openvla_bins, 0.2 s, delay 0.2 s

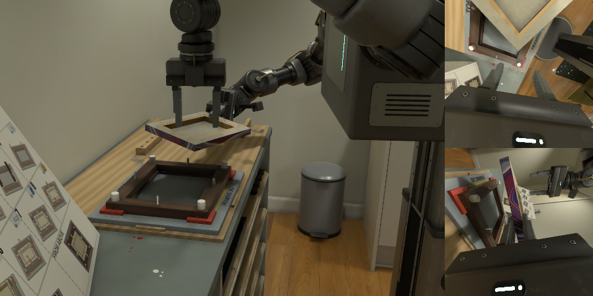R -22 -70 1225, -27 31 -91, 12 -93 -35, 15. L -50 -54 979, 0 95 32, 100 2 -6, 62. Base. Camera 472, 1 -95 -32

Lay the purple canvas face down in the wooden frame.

120 132 117 129 102 111 1 129 123 151 128 135 129 143 128 128 128
